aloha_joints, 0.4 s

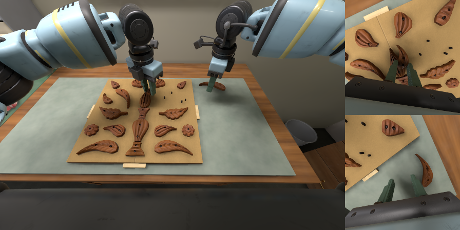R joints 137 29 -101 84 -78 87 -15, 586 -155 76, 0 1 -100, 93 -37 0, 44. L joints 128 23 -87 87 93 -95 32, 556 89 75, 0 0 -100, -54 -84 0, 25. Torso joints 297. Base. Head 0 55. Camera 219 0 387, 57 0 -82, 0 -100 0
[2.232, 0.397, -1.514, 1.524, 1.631, -1.660, 0.556, 0.23, 2.391, 0.503, -1.760, 1.463, -1.360, 1.511, -0.254, 0.40, 0.297, 0.000, 0.000, 0.000, 0.000, 0.960]

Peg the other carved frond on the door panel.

[2.233, 0.160, -1.512, 1.409, 1.629, -1.649, 0.250, 0.00, 2.357, 0.456, -1.767, 1.188, -1.372, 1.532, -0.354, 0.40, 0.296, 0.000, 0.000, 0.000, 0.000, 0.960]
